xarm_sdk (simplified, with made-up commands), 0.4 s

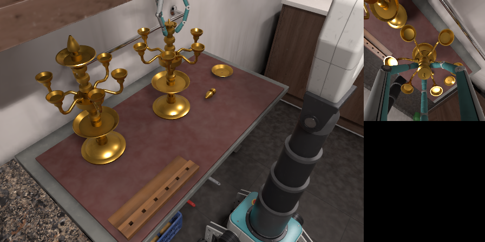R 523 115 364, 0 0 -100, 34 -94 0, 37, tips 0 -25 199, 21 13 199, -22 12 199. Base. Camera -116 705 791, 50 -51 -70, -71 -70 1
arm.set_servo_cartesian([522.6, 114.6, 363.8, -179.9, -0.2, 19.6])
arm.set_gripper_position(182)
arm.move_thumb(0.0, -25.2, 199.0)
arm.move_index(21.5, 12.6, 198.9)
arm.move_middle(-22.0, 12.4, 199.3)
base.move(0.0, 0.0, 0.0)

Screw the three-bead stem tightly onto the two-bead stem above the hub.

arm.set_servo_cartesian([522.8, 113.9, 363.9, -180.1, -0.2, 75.3])
arm.set_gripper_position(214)
arm.move_thumb(0.0, -28.9, 199.0)
arm.move_index(24.5, 14.6, 198.9)
arm.move_middle(-25.0, 14.4, 199.3)
base.move(0.0, 0.1, 0.0)
